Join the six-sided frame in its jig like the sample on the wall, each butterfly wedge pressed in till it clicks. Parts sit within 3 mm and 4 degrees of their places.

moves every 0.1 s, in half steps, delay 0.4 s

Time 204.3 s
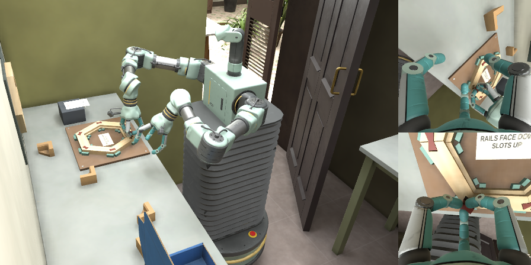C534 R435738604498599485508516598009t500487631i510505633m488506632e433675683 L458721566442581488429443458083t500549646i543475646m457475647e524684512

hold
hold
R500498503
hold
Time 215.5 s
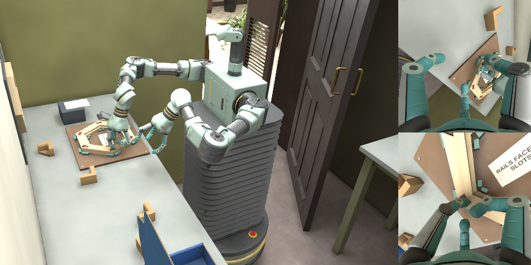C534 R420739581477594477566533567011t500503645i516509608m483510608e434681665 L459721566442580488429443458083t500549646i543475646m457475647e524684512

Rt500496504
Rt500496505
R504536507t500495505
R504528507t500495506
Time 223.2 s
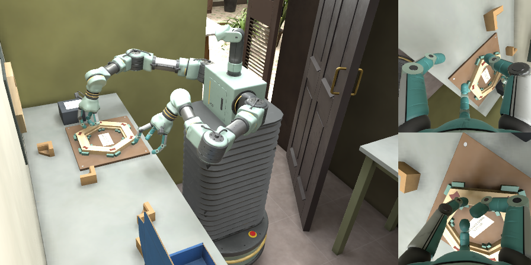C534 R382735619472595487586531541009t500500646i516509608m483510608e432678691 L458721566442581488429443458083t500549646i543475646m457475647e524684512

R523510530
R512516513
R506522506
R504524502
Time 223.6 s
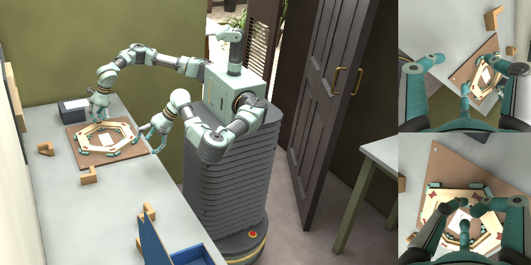C534 R391735631471595489588531536009t500500646i516509608m483510608e434678704 L458721566442581488429443458083t500549646i543475646m457475647e524684512

R503526500
R503528500
R503534500t500499501
R503536500
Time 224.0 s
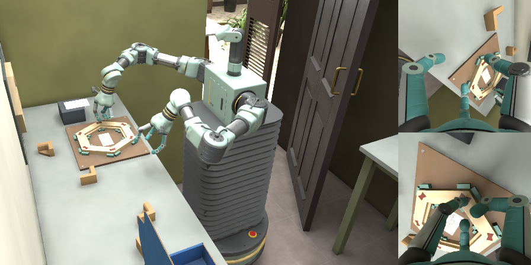C534 R393738636471595489588531535009t500500646i516509608m483510608e435679708 L458721566442581488429443458083t500549646i543475646m457475647e524684512

R504540502t500499502
Rt500499502
Rt500499502
hold
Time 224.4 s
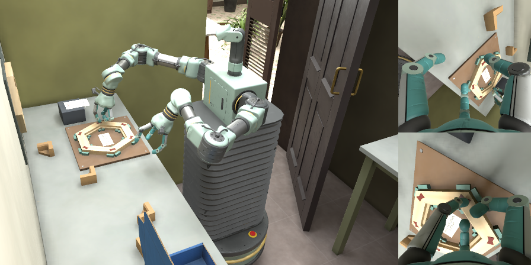C534 R393739635469594488588533535010t500501645i516509608m483510608e435681708 L459721566442580488429443458083t500549646i543475646m457475647e524684512

Rt500498503
hold
R508536503
R508528503t500497504
R508518503t500496505
R507502502t500495505
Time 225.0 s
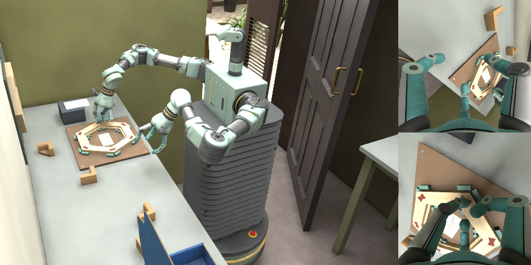C534 R393739635468594488587534535011t500503644i516509608m483510608e435681708 L459721566442580488429443458083t500549646i543475646m457475647e524684512

R506490503t500494505
R506484500
R508480500t500495503
R524480499500498500500t500500499
R540482498500496500500t500502497
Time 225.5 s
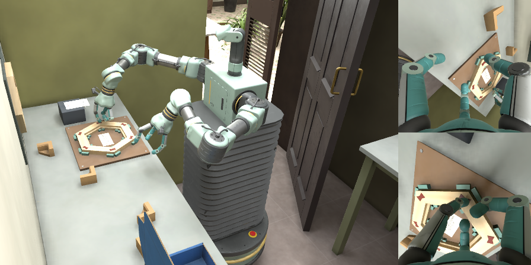C534 R393739635470595489588532535010t500501647i516509608m483510608e435681708 L458721566442581488429443458083t500549646i543475646m457475647e524684512

R558486497500494500500t500503497
R571490496500492500500
R588494494500490500500
R599496494499488499500
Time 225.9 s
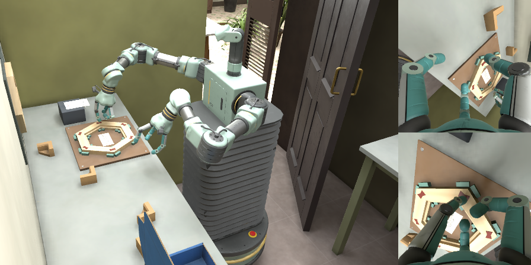C534 R395736635471595489588531536011t500497649i516509608m483510608e435679709 L458721566442581488429443458083t500549646i543475646m457475647e524684512

R599496494499490499500
R588500497500490500500
R562504496
R540510498
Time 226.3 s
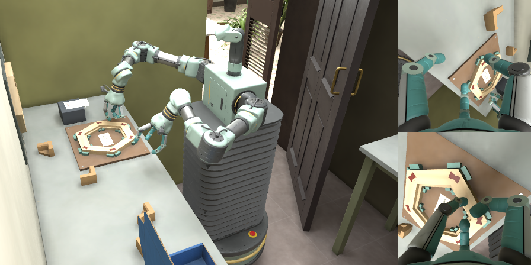C534 R408735635471595488586531540010t500499647i516509608m483510608e436678711 L458721566442581488429443458083t500549646i543475646m457475647e524684512

R520516498
R508522500
R503526500
R501526501
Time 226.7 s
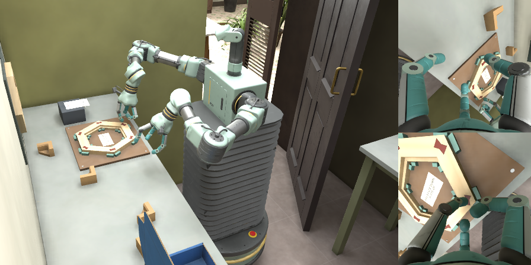C534 R422735634472595486584532545010t500500647i516509608m483510608e436677713 L458721566442581488429443458083t500549646i543475646m457475647e524684512

R504528502
R504536502
R503538503502500496500
R503540503
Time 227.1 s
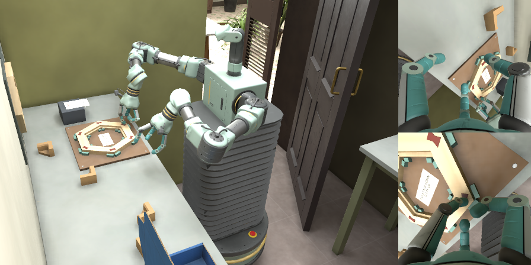C534 R423739634472595486584532545010t500501646i516509608m483510608e436679712 L458721566442581488429443458083t500549646i543475646m457475647e524684512

Rt500499502
hold
hold
R508528506
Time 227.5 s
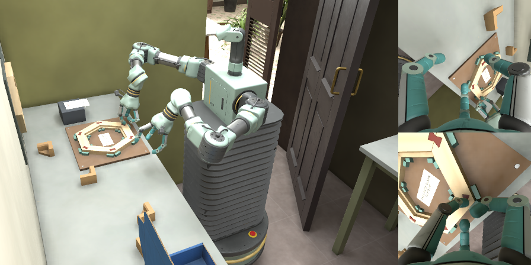C534 R423739633470594484583534544010t500502644i516509608m483510608e436680712 L459721566442580488429443458083t500549646i543475646m457475647e524684512

R508516506
R507500504t500497504
R506484503t500496504
R504478499t500496504
R503472492
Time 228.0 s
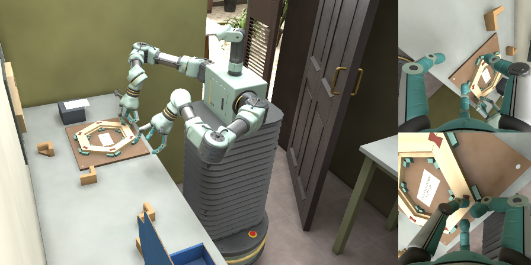C534 R423739633471594484583533544011t500502644i516509608m483510608e436680712 L458721566442580488429443458083t500549646i543475646m457475647e524684512

R502470473499496501500t500501499
R500470453498492504500
R498470428496488510500t500502498
R495472408493484513500t500501499e488482429
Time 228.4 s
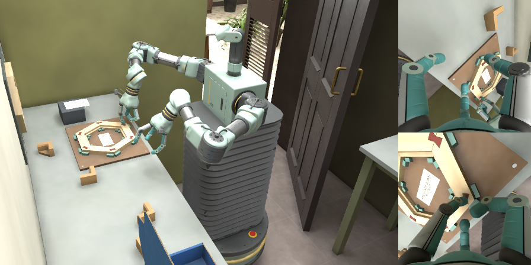C534 R423737633473595486584531545011t500498649i516509608m483510608e436679712 L458721566442581488429443458083t500549646i543475646m457475647e524684512

R494478387490480515500
R493484374490476512500
R492496367496476504500
R491506365506476494500
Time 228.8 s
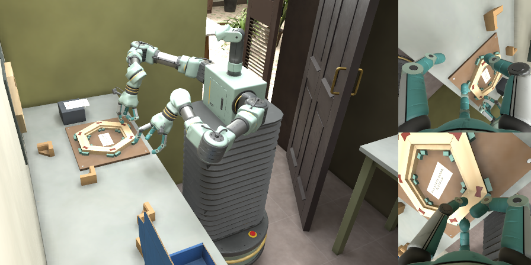C534 R423732624470594483581534548009t500500647i516509608m483510608e435676706 L458721566442581488429443458083t500549646i543475646m457475647e524684512

R490518374512478489500
R493524388513480488500
R495526419507486490500
R498524452
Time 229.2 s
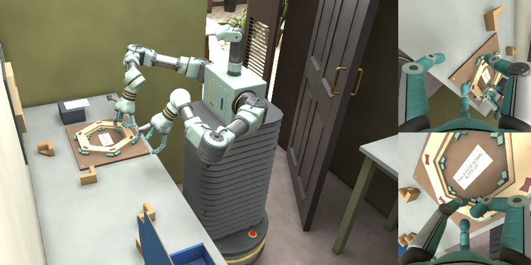C534 R421731599470592475571539559009t500500647i516509608m483510608e433675684 L458721566442581488429443458083t500549646i543475646m457475647e524684512

R501514480
hold
R501500501
hold
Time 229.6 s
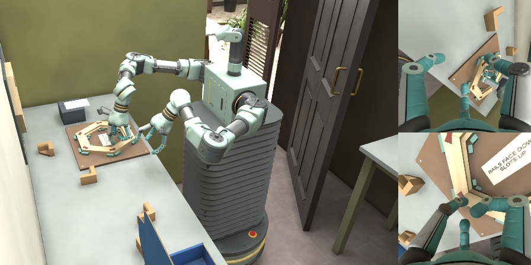C534 R420735583478595479567531568009t500500647i516509608m483510608e435676668 L458721566442581488429443458083t500549646i543475646m457475647e524684512

hold
hold
hold
hold
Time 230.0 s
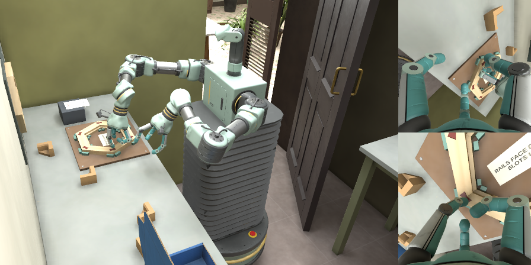C534 R420737582478595478567531568009t500500647i516509608m483510608e435678665 L458721566442581488429443458083t500549646i543475646m457475647e524684512

hold
R503504503
R503514503
R503524506
R503528506
R504530507
R504538507
R504542507
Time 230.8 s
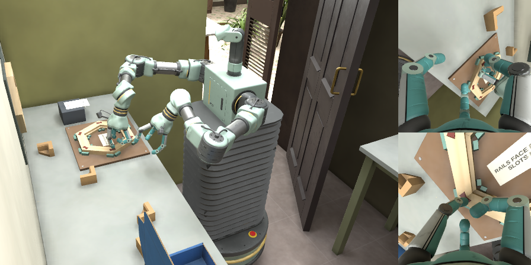C534 R420738582478595478567531568009t500500647i516509608m483510608e435679665 L458721566442581488429443458083t500549646i543475646m457475647e524684512

R504544507t500499501
hold
hold
R504532507t500500502
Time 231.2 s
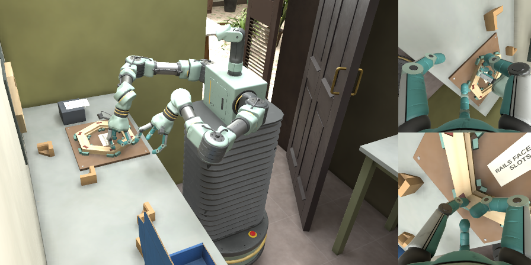C534 R420739582477594477566533567009t500500646i516509608m483510608e434680666 L459721566442580488429443458083t500549646i543475646m457475647e524684512

R504518507t500499502
R504502507
R504488507
R503472509t500500502
R502456514501500501500
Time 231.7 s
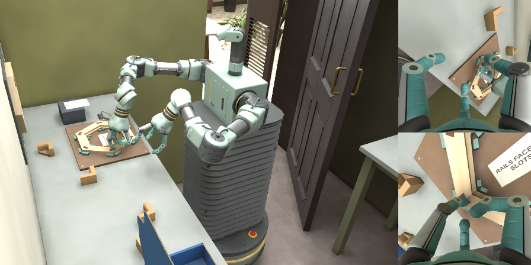C534 R420739582476594476566534567009t500500646i516509608m483510608e434680666 L459721566442580488429443458083t500549646i543475646m457475647e524684512

R505436534497500508500t500501500
R506426561493500515500t500501499
R504418582490502521500
R502416595488502525500t500500499
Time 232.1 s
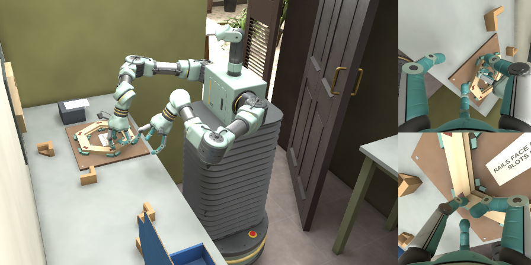C534 R420738583478595478567531568010t500499648i516509608m483510608e435679666 L458721566442581488429443458083t500549646i543475646m457475647e524684512

R502418598489502527500
R503418599489502527500
R505422595491502525500
R505426586489502524500
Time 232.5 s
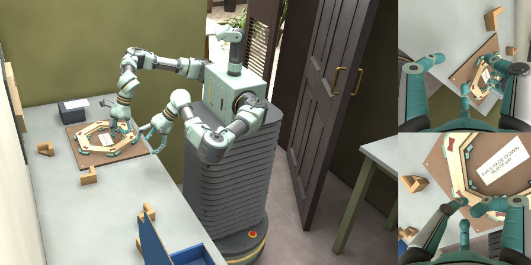C534 R420726591471592475564538566009t500500647i516509608m483510608e434671676 L458721566442580488429443458083t500549646i543475646m457475647e524684512

R504442568492500518500
R502460548496500510500
R501478524
hold
